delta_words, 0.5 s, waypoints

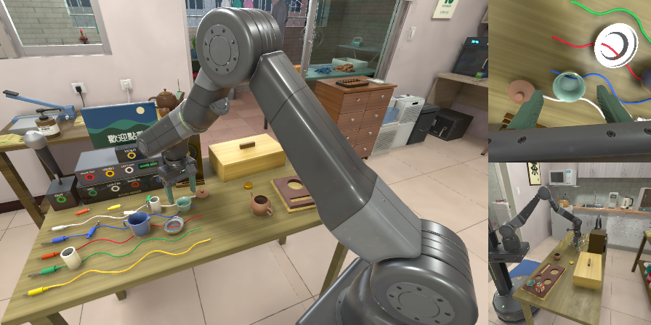R -197 509 595, 0 100 1, -70 0 -71, 73. Base. Camera 574, 1 54 84, 100 -1 0

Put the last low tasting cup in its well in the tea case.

R down 33 away 1 tipaway 0 B500500500
